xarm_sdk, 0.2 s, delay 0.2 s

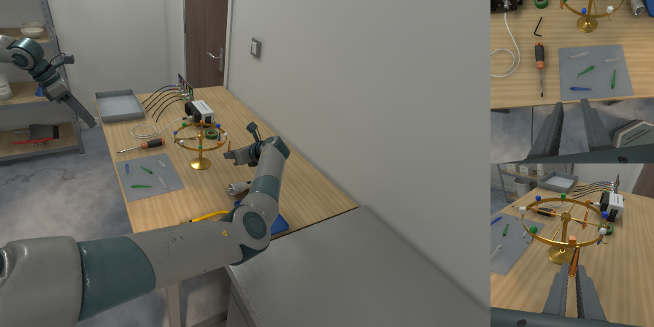R 820 35 116, 16 82 -55, 98 -18 1, 13. L 509 405 203, 43 -21 -88, -30 -95 8, 30. Base. Camera 139 -559 726, 65 49 -58, 65 -75 10
right.set_servo_cartesian([820.2, 34.7, 115.7, 179.0, -56.7, 80.2])
right.set_gripper_position(87)
left.set_servo_cartesian([509.5, 404.7, 202.9, 174.9, -28.0, -15.2])
left.set_gripper_position(198)
base.move(0.0, 0.0, 0.0)

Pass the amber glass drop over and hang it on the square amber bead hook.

right.set_servo_cartesian([820.8, 39.7, 105.1, 179.1, -56.7, 79.6])
right.set_gripper_position(77)
left.set_servo_cartesian([509.2, 404.5, 203.2, 174.9, -28.0, -15.3])
